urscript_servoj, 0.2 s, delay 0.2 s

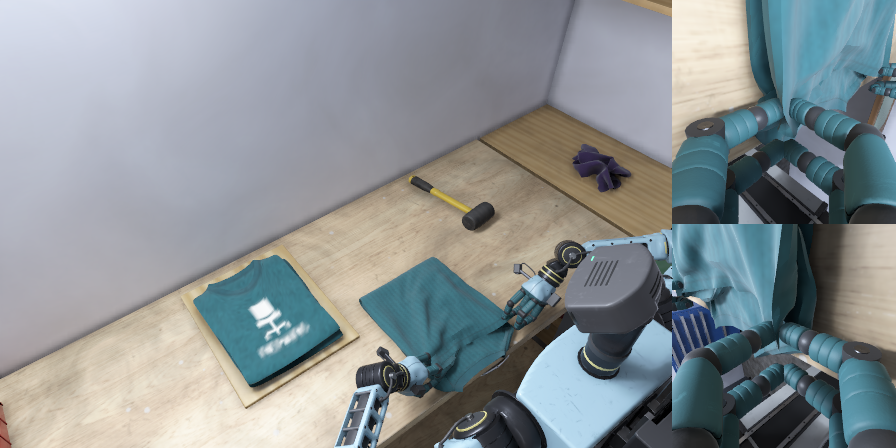R joints 53 92 -71 139 -61 47 -61, 303 -147 923, -1 73 -68, -3 -68 -73, 0, tips 19 -11 129, 19 4 127, -19 5 128, -19 -5 128. L joints 32 87 -49 139 -67 48 -53, 312 127 925, 0 -73 -68, 4 -68 73, 0, tips 18 9 129, 19 -6 128, -19 -5 128, -19 5 128. Torso joints 662. Base. Camera -96 610 2049, 61 -37 -71, -56 -83 -5
servoj([0.9237, 1.6127, -1.2468, 2.4314, -1.0708, 0.8159, -1.0617]) # right
rq_move(255) # right
set_thumb([0.019, -0.011, 0.129]) # right
set_index([0.019, 0.004, 0.127]) # right
set_middle([-0.019, 0.005, 0.128]) # right
set_ring([-0.019, -0.005, 0.128]) # right
servoj([0.5671, 1.5102, -0.8591, 2.4254, -1.1743, 0.8307, -0.9219]) # left
rq_move(255) # left
set_thumb([0.018, 0.009, 0.129]) # left
set_index([0.019, -0.006, 0.128]) # left
set_middle([-0.019, -0.005, 0.128]) # left
set_ring([-0.019, 0.005, 0.128]) # left
set_torso([0.662])
set_base([0.000, 0.000, 0.0000])

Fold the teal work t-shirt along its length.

servoj([0.9150, 1.6308, -1.2551, 2.4111, -1.0424, 0.8212, -1.1168]) # right
set_thumb([0.019, 0.010, 0.118]) # right
set_index([0.019, -0.021, 0.110]) # right
set_middle([-0.019, -0.020, 0.111]) # right
set_ring([-0.019, 0.020, 0.111]) # right
servoj([0.5652, 1.4973, -0.8625, 2.4221, -1.1907, 0.8307, -0.9124]) # left
set_thumb([0.018, -0.010, 0.118]) # left
set_index([0.019, 0.020, 0.111]) # left
set_middle([-0.019, 0.020, 0.111]) # left
set_ring([-0.019, -0.020, 0.111]) # left
set_base([0.000, 0.000, -0.0001])
